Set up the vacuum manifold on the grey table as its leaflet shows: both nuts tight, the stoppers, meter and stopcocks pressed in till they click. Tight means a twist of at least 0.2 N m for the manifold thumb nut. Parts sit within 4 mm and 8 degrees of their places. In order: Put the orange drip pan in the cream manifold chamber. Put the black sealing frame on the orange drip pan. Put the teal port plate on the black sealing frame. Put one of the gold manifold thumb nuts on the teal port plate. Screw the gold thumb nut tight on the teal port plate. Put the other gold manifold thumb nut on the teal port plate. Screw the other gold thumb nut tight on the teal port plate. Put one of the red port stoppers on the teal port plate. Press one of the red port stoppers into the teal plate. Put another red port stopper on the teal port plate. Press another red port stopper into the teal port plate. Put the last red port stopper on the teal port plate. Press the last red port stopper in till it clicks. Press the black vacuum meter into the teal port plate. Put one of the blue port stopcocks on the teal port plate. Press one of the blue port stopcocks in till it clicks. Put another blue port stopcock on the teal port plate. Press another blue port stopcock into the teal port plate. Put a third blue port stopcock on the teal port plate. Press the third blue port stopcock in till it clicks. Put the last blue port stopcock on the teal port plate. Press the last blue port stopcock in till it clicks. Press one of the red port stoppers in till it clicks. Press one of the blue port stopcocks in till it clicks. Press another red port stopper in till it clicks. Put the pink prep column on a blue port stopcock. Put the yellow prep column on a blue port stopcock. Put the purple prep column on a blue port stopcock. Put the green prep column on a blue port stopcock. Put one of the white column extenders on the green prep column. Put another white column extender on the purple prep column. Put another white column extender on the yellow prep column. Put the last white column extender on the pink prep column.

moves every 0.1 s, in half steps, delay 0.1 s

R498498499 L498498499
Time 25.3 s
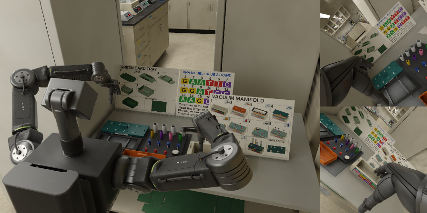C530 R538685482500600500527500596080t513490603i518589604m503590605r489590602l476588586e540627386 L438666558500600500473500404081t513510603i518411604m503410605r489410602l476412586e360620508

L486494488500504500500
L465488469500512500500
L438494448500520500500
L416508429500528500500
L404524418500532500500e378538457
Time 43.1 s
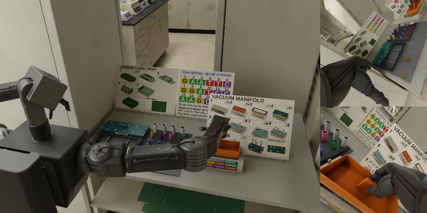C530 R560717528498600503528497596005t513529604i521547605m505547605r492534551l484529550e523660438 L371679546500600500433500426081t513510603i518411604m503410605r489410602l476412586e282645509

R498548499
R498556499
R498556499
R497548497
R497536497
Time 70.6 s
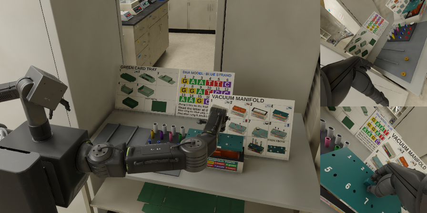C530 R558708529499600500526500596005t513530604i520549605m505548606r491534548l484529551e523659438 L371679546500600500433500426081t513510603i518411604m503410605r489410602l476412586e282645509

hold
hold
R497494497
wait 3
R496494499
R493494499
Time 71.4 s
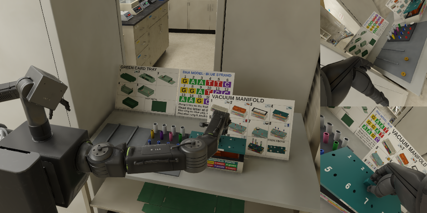C530 R561711527500600500526500596005t513530604i520549605m505548606r491534548l484529551e523660438 L371679546500600500433500426081t513510603i518411604m503410605r489410602l476412586e282645509

hold
R494494501
hold
hold
hold
R497506497503496497500
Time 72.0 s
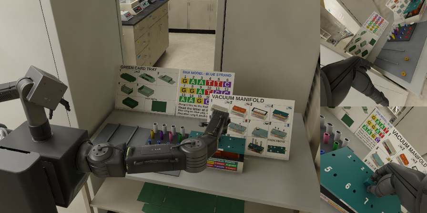C530 R560710527500600500526500596005t513530604i520549605m505548606r491534548l484529551e523660438 L371679546500600500433500426081t513510603i518411604m503410605r489410602l476412586e282645509

R497516497503494497500
R495520496503494497500
R497514497
R497508500
R497504500
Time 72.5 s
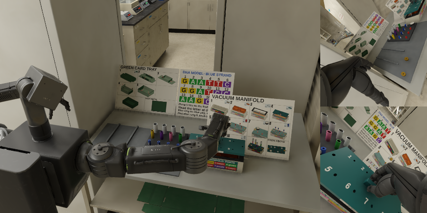C530 R560714527501600501523499597005t513530604i520549605m505548606r491534548l484529551e523661437 L371679546500600500433500426081t513510603i518411604m503410605r489410602l476412586e282645509

hold
R494498498
hold
R497496495
R498496496
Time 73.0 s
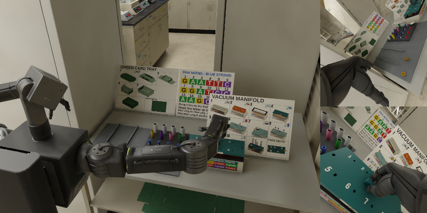C530 R560716527501600501523499597005t513530604i520549605m505548606r491534548l484529551e523661437 L371679546500600500433500426081t513510603i518411604m503410605r489410602l476412586e282645509

R500496497
hold
R500496500
R498498499
R496500499
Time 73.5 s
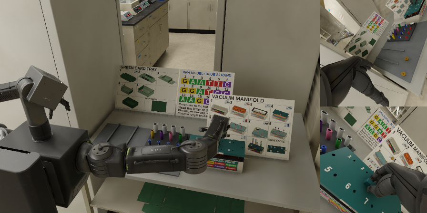C530 R560716527501600501523499597005t513530604i520549605m505548606r491534548l484529551e523662437 L371679546500600500433500426081t513510603i518411604m503410605r489410602l476412586e282645509

hold
hold
hold
R497504497
R497512497
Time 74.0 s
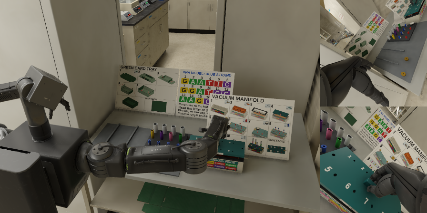C530 R560717527501600501523499597005t513530604i520549605m505548606r491534548l484529551e523662437 L371679546500600500433500426081t513510603i518411604m503410605r489410602l476412586e282645509

R497520497
R498520499502500501500
R498514499
hold
hold
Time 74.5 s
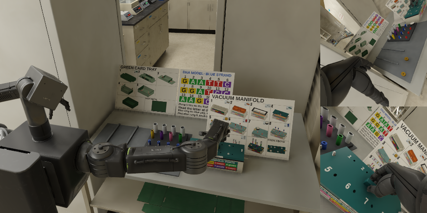C530 R560721527501600502523498597005t513530604i520549605m505548606r491534548l484529551e523663438 L371679546500600500433500426081t513510603i518411604m503410605r489410602l476412586e282645509

hold
R496500499t502522491i498490496m499489495l500500501 L497470497
Rt500501500i500499500m500499500l500501500 L497440497
Rt500499500i500501500m500501500l501500500 L498408499e513460500
R498496499t500499500i500502500m500501500l501500500 L498394499e516452500
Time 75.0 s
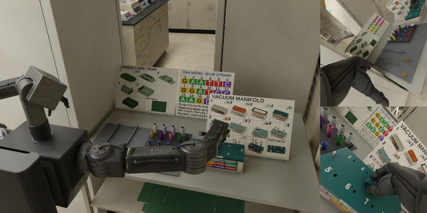C530 R560721527501600502523498597008t513529605i520550606m505549606r491534548l484529551e523663438 L370673546500600500433500426081t513510603i518411604m503410605r489410602l476412586e283644509

Rt500499499m500502499 L498398499e518452500
Rt501498499i500502499m500502499 L500414497
Rt500492499i500508500m500508499r500500502l500501500 L498446499
R497494497t500489500i500510500m500510500r500499505
R493476499t500492500i500507500l499503498 L497494497
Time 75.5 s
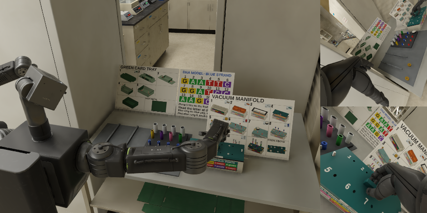C530 R560721527501600502523498597019t513523604i520556605m505555605r491534549l483529551e523663438 L371654546500600500433500426081t513510603i518411604m503410605r489410602l476412586e286635509

R480456502500498500500i500503500l499503499
R448452507500494500500r500500502
R412464511498488499500r500500502e500486482 Le503500503
R386476516498486499500
R378484517499484502500t500501501r500500502
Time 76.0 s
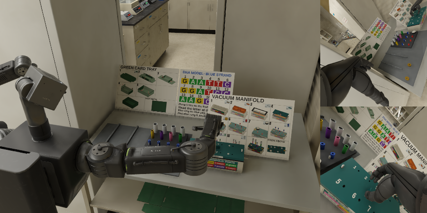C530 R550714529502600501519498598031t513517604i520561605m505561606r491534554l482532550e523661435 L371654546500600500433500426081t513510603i518411604m503410605r489410602l476412586e286634509

R375490517499484502500
R375492517499484502500t500501500
R374494519499484502500
R374494519499484502500
R375496517500484503500e499490530
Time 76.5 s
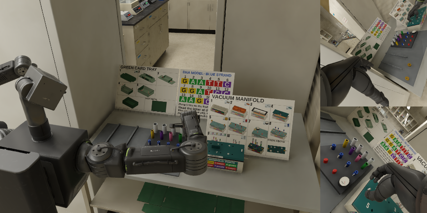C530 R525712533502600501509499600030t513518604i520561605m505561606r491533555l482532550e523660435 L371654546500600500433500426081t513510603i518411604m503410605r489410602l476412586e286635509

R375496517500484503500e498484537
R375496517499484502500e498486547
R375498517499484502500e497490552
R375500517499484502500e492488563
R378504517499484502500e492492563
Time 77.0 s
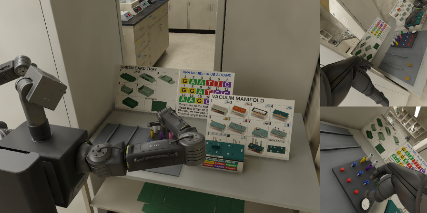C530 R495711538501600500495500600030t513518604i520561605m505561606r491533555l482532550e523658443 L371654546500600500433500426081t513510603i518411604m503410605r489410602l476412586e286635509

R392508515499484502500e490496564
R410514512500488503500e489496555
R444512506500492503500e492496535
Re495502519
L500498497
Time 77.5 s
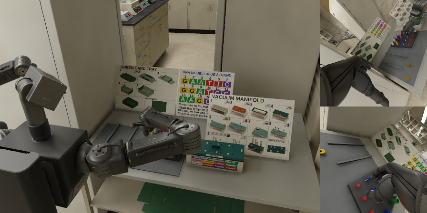C530 R475714541500600500486500599030t513518604i520561605m505561606r491533555l482532550e520656456 L370654546500600500433500426081t513510603i518411604m503410605r489410602l476412586e286635509

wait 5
R501500498
hold
R501500498
hold
hold
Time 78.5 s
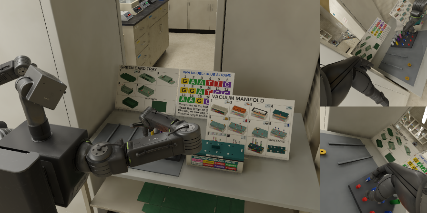C530 R475714541500600500486500599030t513518604i520561605m505561606r491533555l482532550e520657456 L370654546500600500433500426081t513510603i518411604m503410605r489410602l476412586e286634509

B500497503
B498487510
B497472521
L508496494502500501500 B496459531
B496449538
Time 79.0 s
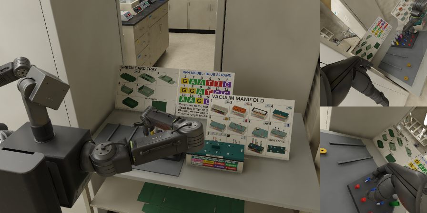C530 R476714542500600500481500598030t513518604i520561605m505561606r491533555l482532550e525657458 L372654543501600500437500423081t513510603i518411604m503410605r489410602l476412586e289634503

B495442542
B495440545
B495443544
B496449539
L496500498 B496459531
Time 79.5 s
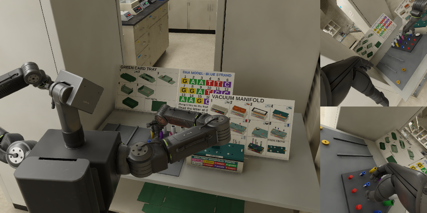C530 R489714543500600500466500594030t513518604i520561605m505561606r491533555l482532550e548657469 L386654528500600500450500414081t513510603i518411604m503410605r489410602l476412586e308634476

B497471522
B498485511
hold
hold
hold
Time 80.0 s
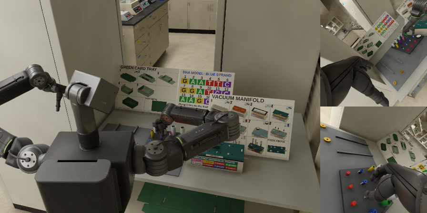C530 R493714545499600500461500592030t513518604i520561605m505561606r491533555l482532550e558657475 L391654523500600500454500411081t513510603i518411604m503410605r489410602l476412586e318635465

hold
hold
hold
hold
hold
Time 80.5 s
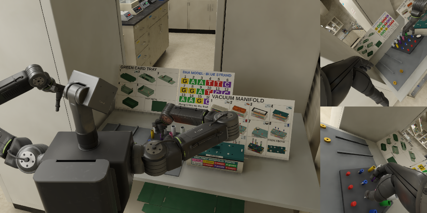C530 R492714545500600500461500592030t513518604i520561605m505561606r491533555l482532550e558657474 L390654523500600500454500411081t513510603i518411604m503410605r489410602l476412586e318634466

R472492498500494500500t500495500i500504500m500504500
R442488498500486500500t500493500i500506500m500506500
R404496498500478500500i500506500
R383510499500474500500
R370522499500472500500e431500585
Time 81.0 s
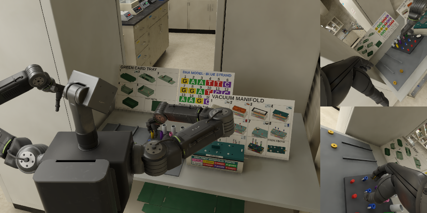C530 R481713545500600500453500588042t513512604i520566605m505567606r491533555l482532550e554656480 L390654523500600500454500411081t513510603i518411604m503410605r489410602l476412586e318634466

R367528498500472500500e419502586
R367530498501472502500
R369532497501470502500
R369534497501470502500
R369536497501470502500e402522562
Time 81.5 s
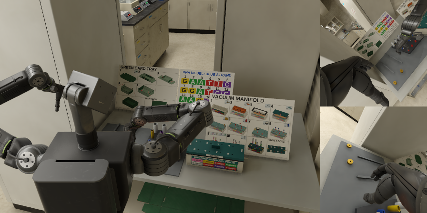C530 R451720545501600499434501575043t513512604i520567605m505567606r491533555l482532550e537658499 L390654523500600500454500411081t513510603i518411604m503410605r489410602l476412586e318635466

R370538499501472502500e394524555
R376540497501472502500e393530546
R399550497503478500500e412536532
R426554497501484502500e433540520
R462542498e458526511
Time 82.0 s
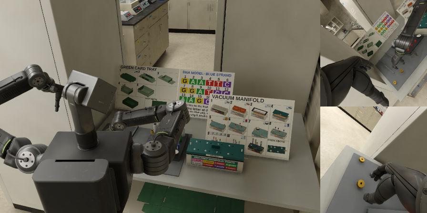C530 R426728545501600499421501561043t513512604i520567605m505567606r491533555l482532550e514663510 L389654524500600500454500411081t513510603i518411604m503410605r489410602l476412586e318634466

R484520499501496502500e481512504
Re496506501
hold
hold
R503520498t500504500i500497500m500497500
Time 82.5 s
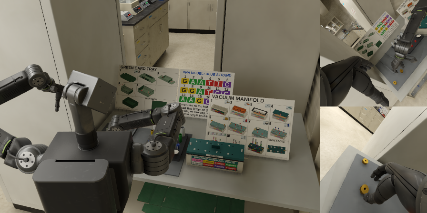C530 R421734545501600500419501558043t513512604i520567605m505567606r491533555l482532550e509667512 L390654523500600500454500411081t513510603i518411604m503410605r489410602l476412586e318634466

R505540496t500506500i500495500m500494500
R505548496i500495500
R505540496t500504500i500495500m500494500
R503524498t500504500i500495500m500494500
Ri500495500m500494500
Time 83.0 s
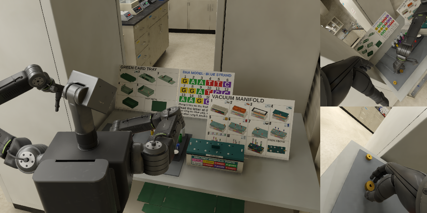C530 R421742545501600500419501558030t513517604i520561605m505560606r491533555l482532550e508672511 L390654524500600500454500411081t513510603i518411604m503410605r489410602l476412586e318634466

Rt499504500i500495500m500494500
Rt499504500i500495500m500494500
Rt500504500i500495500m500494499
Rt500499500i500495500m500499499
Rt500502500i499499500m500498499
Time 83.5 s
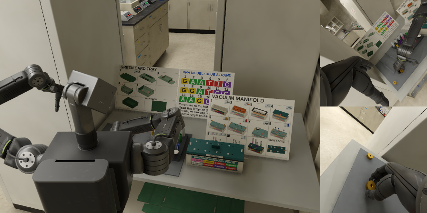C530 R421742545500600500419501558020t512521605i520555606m505553606r491533555l482532550e508673511 L390654523500600500454500411081t513510603i518411604m503410605r489410602l476412586e318634466

Rt501508498i499498499m500496498r500500499l500501499
Rt501513497i499497498m500494498r500500497l501500498
Rt501510498m500496499l501500498
Ri500496499m500495499l501500498
Rr500500498l501499500
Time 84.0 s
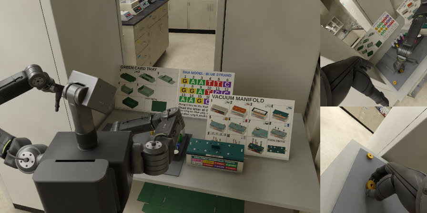C530 R421742545501600500419501558018t513522604i520554605m505552605r492533553l482533548e508673511 L390654523500600500454500411081t513510603i518411604m503410605r489410602l476412586e318634466

Rm500495498
hold
hold
Ri499496499l501499501
hold
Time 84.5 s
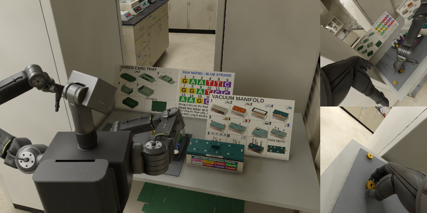C530 R421742545501600500419501558018t513522605i520554605m505552606r492533552l483532548e508673511 L390654523500600500454500411081t513510603i518411604m503410605r489410602l476412586e318634466

hold
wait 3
R506482498
R516466498
R548454502501502502500e546464491
R584454503501506502500e575458480
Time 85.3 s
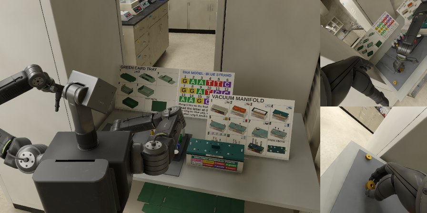C530 R423739545500600500419500558018t513522605i520554605m505552606r492533552l483531549e509671511 L389654524500600500454500411081t513510603i518411604m503410605r489410602l476412586e318634466

R610458504500506500500
R621462503500506500500
R624466501499506498500
R626468499499508498500
R628470498499508498500e588474438
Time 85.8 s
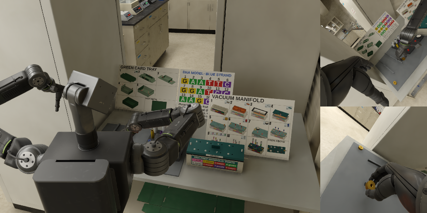C530 R447730546500600501422500562018t513522605i520554605m505552606r492533552l483531549e529663504 L390654523500600500454500411081t513510603i518411604m503410605r489410602l476412586e318635466

R628470495500508500500e585474433
R628470495500506500500 Le501496502
R627470494500506500500
R627474491499508498500e569488418
R626470489499508498500
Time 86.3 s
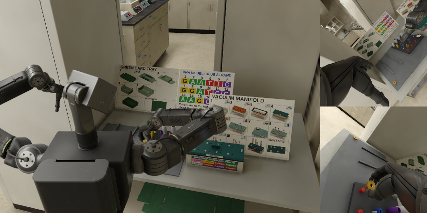C530 R475724545500600501425499566018t513522605i520554605m505552606r492533552l483531549e548659488 L390654523500600500454500411081t513510603i518411604m503410605r489410602l476412586e318634466

R627470487499508498500
R625470485500506500500
R626472482500506500500
R627472481499508498500e536504417
R626472479499508498500e528502423
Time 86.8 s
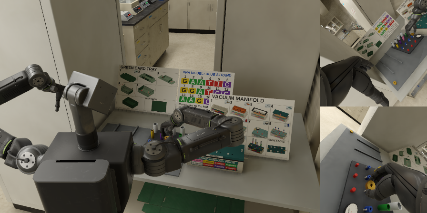C530 R503717542500600501429499571018t513522605i520554605m505552606r492533552l483531549e561659468 L390654523500600500454500411081t513510603i518411604m503410605r489410602l476412586e318635466

R625470478499508498500
R624472476500506500500
R624472473499506498500
R625472471499508498500
R624470469499508498500
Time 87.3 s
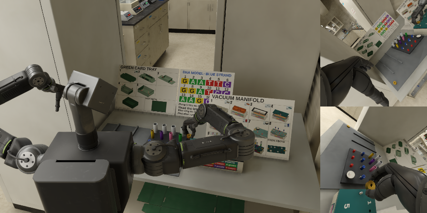C530 R531711537500600500433500574018t513522605i520554605m505552606r492533552l483531549e566660451 L390654523500600500454500411081t513510603i518411604m503410605r489410602l476412586e318634466

R622472467500508500500
R622472467500506500500
R623474465499508498500
R623478462499508498500
R624482459500508497500
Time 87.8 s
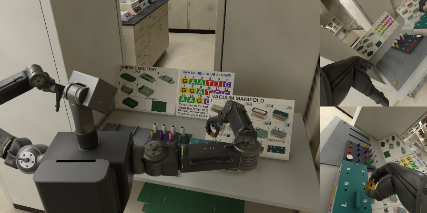C530 R559706530499600500438499578018t513522605i520554605m505552606r492533552l483531549e568662440 L390654523500600500454500411081t513510603i518411604m503410605r489410602l476412586e318634466

R622490457500508497500
R619504455
R611520456499506498500
R586544465499506498500
R555558477
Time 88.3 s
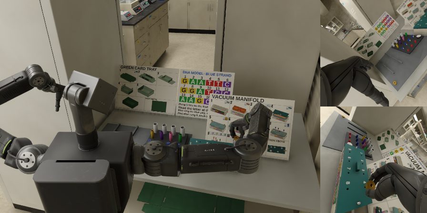C530 R585706521499600500442499581018t513522605i520554605m505552606r492533552l483531549e568663438 L390654523500600500454500411081t513510603i518411604m503410605r489410602l476412586e318634466

R528546487
R511522495
hold
hold
hold
hold
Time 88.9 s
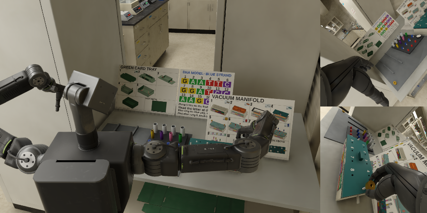C530 R590714519500600500443500582018t513522605i520554605m505552606r492533552l483531549e568663439 L390654523500600500454500411081t513510603i518411604m503410605r489410602l476412586e318634466

hold
R496496498
hold
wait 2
R496512498502500496500
R496524498504500492500
